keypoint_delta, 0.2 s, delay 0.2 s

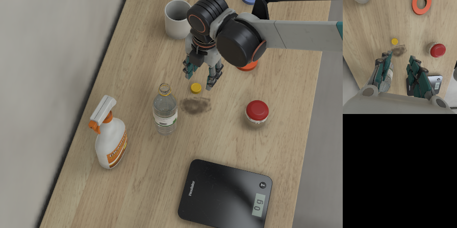R 77 1261 772, 0 100 0, 84 0 -55, 50. Camera 1417, 0 89 46, 100 0 0

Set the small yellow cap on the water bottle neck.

R495557536492500485506500513
